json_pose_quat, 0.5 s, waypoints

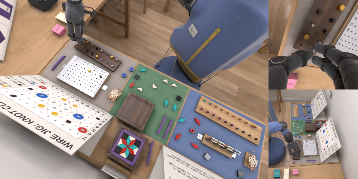R 730 -275 73, 25 7 -97, 59 78 21, 0, tips 0 -10 176, 15 11 178, -15 7 177. Base. Camera 757 255 634, -22 -26 -94, -86 50 6
{"arm": {"position": [0.730, -0.275, 0.073], "rotation": [0.106, 0.323, 0.938, 0.073], "gripper": 0.000, "thumb": [0.000, -0.010, 0.176], "index": [0.015, 0.011, 0.178], "middle": [-0.015, 0.007, 0.177]}, "base": [0.000, 0.000, 0.000]}

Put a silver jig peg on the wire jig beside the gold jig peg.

{"arm": {"position": [0.772, -0.160, 0.076], "thumb": [0.000, -0.008, 0.175], "index": [0.015, 0.008, 0.177]}}
